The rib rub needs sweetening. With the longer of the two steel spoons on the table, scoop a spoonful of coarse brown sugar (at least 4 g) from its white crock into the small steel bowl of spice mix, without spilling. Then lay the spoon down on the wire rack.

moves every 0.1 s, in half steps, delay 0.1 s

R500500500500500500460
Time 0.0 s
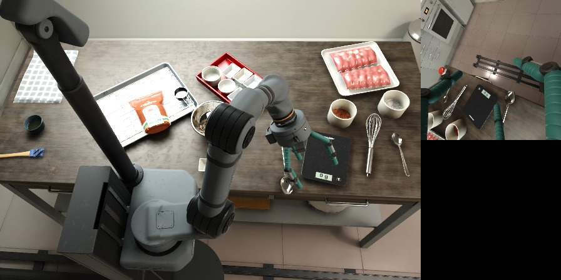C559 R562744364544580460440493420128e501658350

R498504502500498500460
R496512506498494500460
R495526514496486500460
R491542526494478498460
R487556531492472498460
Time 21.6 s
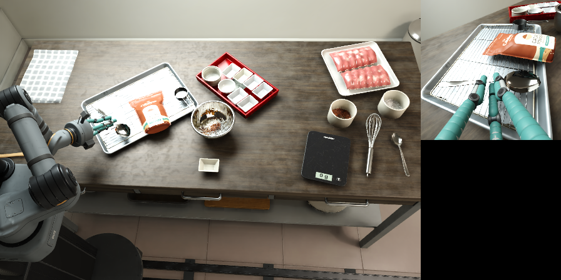C559 R375804457548557566586454477023e339703410

R485460479500500500540
R487440483500500500540
R490424488498502500540
R494418492498502500540
R498426496500500498540e522430459
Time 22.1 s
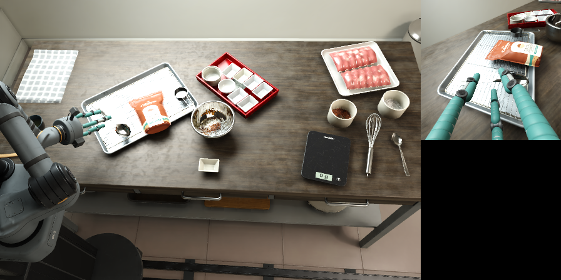C559 R371789452548558566586454477057e336690403

R500440498502500498540e522450461
R500458498500500500540e519468471
R500476500500502500540e513480479
R500490502500502500540e506492492
hold
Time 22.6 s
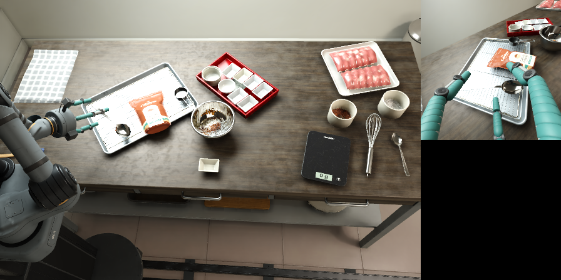C559 R371776452548558566586454477102e342677393

hold
hold
hold
hold
hold
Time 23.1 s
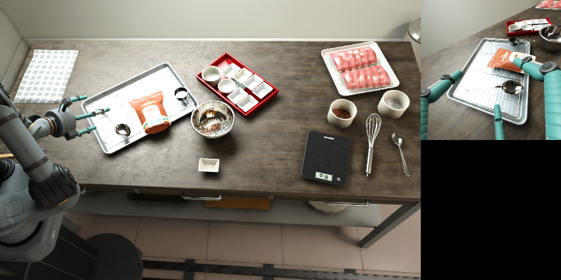C559 R371776452549558566586454477128e342676393

hold
hold
hold
hold
hold
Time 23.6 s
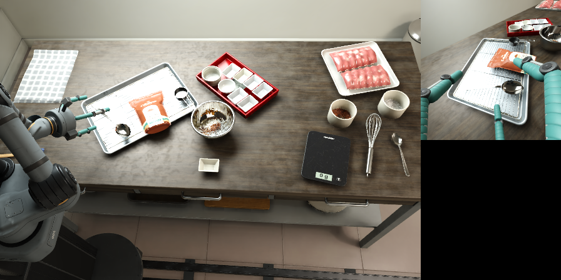C559 R371776452549558566586454477128e342676393

done
